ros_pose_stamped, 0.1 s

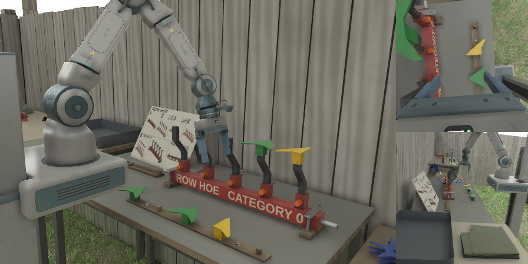R 410 -275 235, 1 -26 -97, -100 1 -1, 106. Base. Camera -465 -929 552, 75 63 -22, 65 -76 2
pose: {position: {x: 0.4101, y: -0.2751, z: 0.2347}, orientation: {x: 0.698, y: -0.703, z: 0.096, w: 0.090}}
gripper: {position: 0.1059}
base: {forward: 0.0000, left: 0.0000, turn_left: 0.000}

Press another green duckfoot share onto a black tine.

pose: {position: {x: 0.3879, y: -0.2572, z: 0.1892}, orientation: {x: 0.699, y: -0.703, z: 0.095, w: 0.090}}
